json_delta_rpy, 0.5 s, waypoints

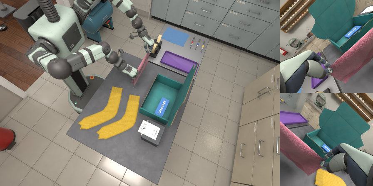R 574 -60 166, 12 17 -98, 99 -8 10, 0, tips 13 32 103, 14 46 104, 6 38 53, -8 36 47. L 593 166 166, 9 -19 -98, -99 8 -11, 0, tips 13 -33 104, 14 -46 104, 5 -38 53, -8 -36 47. Base. Camera 748 -533 929, -11 43 -89, 94 35 5

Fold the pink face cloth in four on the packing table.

{"right": {"position": {"x": -27.0, "y": 2.2, "z": -4.6}, "rotation": {"roll": 0.4, "pitch": 1.5, "yaw": 0.0}, "thumb": {"thumb_x": 0.0, "thumb_y": 2.6, "thumb_z": -0.4}, "index": {"index_x": 0.1, "index_y": -3.1, "index_z": -1.1}, "middle": {"middle_x": 0.0, "middle_y": 0.0, "middle_z": -0.1}, "ring": {"ring_x": 0.0, "ring_y": -0.7, "ring_z": 0.4}}, "left": {"position": {"x": -27.2, "y": 2.2, "z": -4.3}, "rotation": {"roll": 0.4, "pitch": 1.5, "yaw": 0.0}, "thumb": {"thumb_x": 0.5, "thumb_y": -4.6, "thumb_z": -1.4}, "index": {"index_x": 0.6, "index_y": 4.8, "index_z": -1.8}, "middle": {"middle_x": 0.0, "middle_y": 0.0, "middle_z": -0.2}, "ring": {"ring_x": 0.0, "ring_y": 0.8, "ring_z": 0.6}}, "base": {"forward": 0.1, "left": 0.0, "turn_left": 0.0}}
